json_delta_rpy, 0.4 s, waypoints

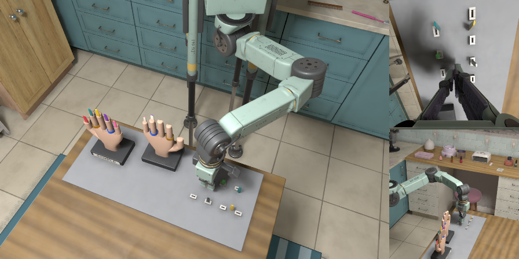R 741 -127 52, 0 0 -100, 86 -51 0, 2. Camera 1144 -201 919, -57 4 -82, 6 100 1

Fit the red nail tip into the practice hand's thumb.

{"arm": {"position": {"x": -51.7, "y": -50.8, "z": 116.5}, "rotation": {"roll": -6.1, "pitch": -12.1, "yaw": 5.5}, "grip": 0.00}}
